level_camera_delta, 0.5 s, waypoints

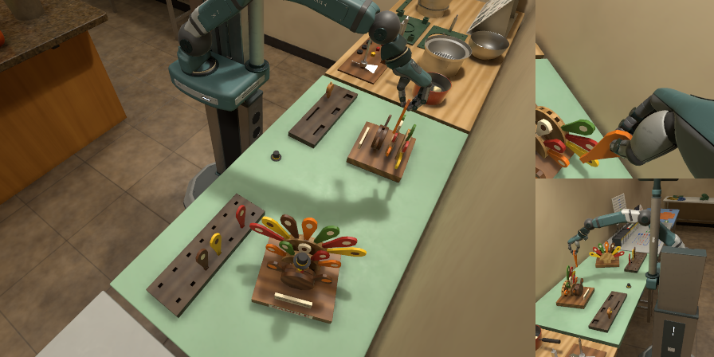R 411 605 732, 4 100 -9, 92 -7 -38, 2, tips 16 37 124, 20 55 126, 4 54 125. Base. Camera 920, 1 80 60, 100 -1 0

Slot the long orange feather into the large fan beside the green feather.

R499500499500500500498t502517493i500488495m501494497 B408500505
